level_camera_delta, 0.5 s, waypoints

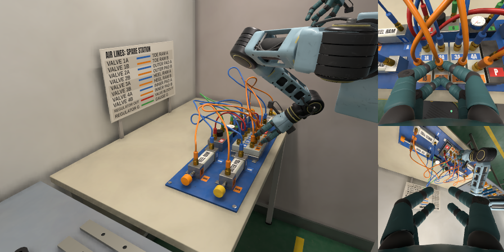R 491 -4 996, -64 77 -6, 9 0 -100, 26, tips 19 -21 131, 19 21 131, -19 21 131, -19 -21 131. L 278 414 823, -63 73 27, 50 10 86, 7, tips 19 9 129, 19 -15 131, -19 -5 130, -19 5 130. Base. Camera 495, -1 40 92, 100 2 0

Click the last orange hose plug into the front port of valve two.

R501500500500500500501i500500500m500499500r500500500 L549414466492482479517t500511502i500493500m500485501r500515501 B500500500
